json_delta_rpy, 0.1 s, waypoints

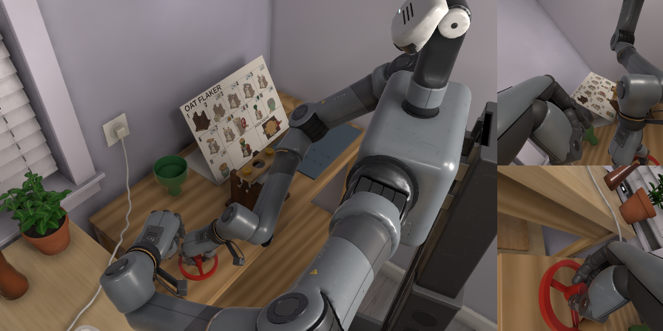R 472 188 76, 15 -20 -97, 85 52 2, 14, tips 17 33 123, 25 63 124, 6 64 124, -13 42 57. L 444 288 322, 13 -51 -85, -21 82 -53, 0, tips 23 -44 80, 24 -48 124, 6 -44 75, -13 -40 67. Base. Camera 57 745 1090, 31 -65 -69, -90 -43 0

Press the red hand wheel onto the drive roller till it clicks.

{"right": {"position": {"x": 8.3, "y": -10.3, "z": 22.9}, "rotation": {"roll": -1.3, "pitch": 0.4, "yaw": 0.0}, "grip": 0.01, "thumb": {"thumb_x": 3.1, "thumb_y": 34.0, "thumb_z": -17.0}, "index": {"index_x": -2.0, "index_y": -19.0, "index_z": -8.0}, "middle": {"middle_x": 0.0, "middle_y": -19.0, "middle_z": -10.0}, "ring": {"ring_x": 0.0, "ring_y": 0.7, "ring_z": -0.8}}, "left": {"position": {"x": 0.2, "y": -0.5, "z": -0.2}, "rotation": {"roll": 0.1, "pitch": 0.0, "yaw": 0.0}, "thumb": {"thumb_x": 0.1, "thumb_y": -0.5, "thumb_z": -0.4}, "index": {"index_x": 0.0, "index_y": 0.9, "index_z": -0.2}, "middle": {"middle_x": 0.0, "middle_y": 0.5, "middle_z": 0.3}, "ring": {"ring_x": 0.1, "ring_y": 0.5, "ring_z": -0.5}}}
